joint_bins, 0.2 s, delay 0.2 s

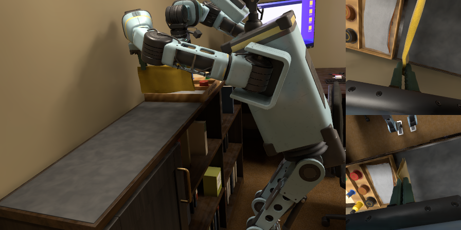R joints 145 -1 -91 87 123 -100 88, 364 58 182, 0 -15 -99, 0 99 -15, 2. L joints 130 16 -84 68 108 -99 56, 551 59 181, 0 -15 -99, 0 99 -15, 8. Torso joints 451. Base. Camera -109 1297 429, 38 -86 -33, -92 -37 -10

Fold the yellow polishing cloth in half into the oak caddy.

129 137 122 139 129 120 125 2 123 120 132 122 129 140 132 11 129 128 128 128
